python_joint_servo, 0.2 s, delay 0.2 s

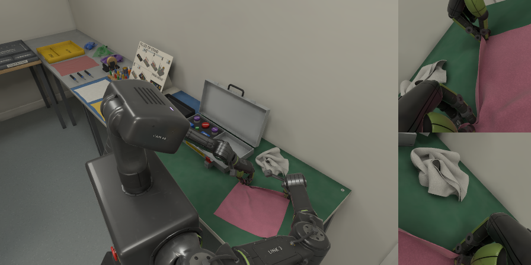R joints 70 8 -93 55 -120 40 -149, 620 25 25, -3 4 -100, 88 47 -1, 0, tips 18 45 124, 27 51 126, 5 39 121, -10 43 56, -22 42 51. L joints 64 48 -92 97 39 -42 49, 521 187 14, 1 1 -100, -94 35 -1, 0, tips 17 -41 122, 25 -53 125, 5 -52 124, -10 -43 56, -22 -42 51. Torso joints 455. Base. Camera -51 -407 937, 39 68 -62, 86 -52 -2
right.servo_j([1.222, 0.143, -1.614, 0.956, -2.090, 0.697, -2.601])
right.gripper.move(0.000)
right.move_thumb(0.018, 0.045, 0.124)
right.move_index(0.027, 0.051, 0.126)
right.move_middle(0.005, 0.039, 0.121)
right.move_ring(-0.010, 0.043, 0.056)
right.move_little(-0.022, 0.042, 0.051)
left.servo_j([1.110, 0.841, -1.608, 1.695, 0.684, -0.736, 0.859])
left.gripper.move(0.000)
left.move_thumb(0.017, -0.041, 0.122)
left.move_index(0.025, -0.053, 0.125)
left.move_middle(0.005, -0.052, 0.124)
left.move_ring(-0.010, -0.043, 0.056)
left.move_little(-0.022, -0.042, 0.051)
torso.move(0.455)
base.move(0.000, 0.000, 0.000)

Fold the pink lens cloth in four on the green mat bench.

right.servo_j([1.236, 0.163, -1.619, 1.004, -2.112, 0.718, -2.568])
right.move_thumb(0.019, 0.074, 0.108)
right.move_index(0.018, 0.033, 0.118)
right.move_middle(0.004, 0.033, 0.117)
right.move_ring(-0.010, 0.042, 0.056)
right.move_little(-0.021, 0.041, 0.052)
left.servo_j([1.105, 0.845, -1.587, 1.731, 0.653, -0.800, 0.927])
left.move_thumb(0.019, -0.067, 0.110)
left.move_index(0.020, -0.040, 0.119)
left.move_middle(0.005, -0.040, 0.118)
left.move_little(-0.021, -0.041, 0.052)
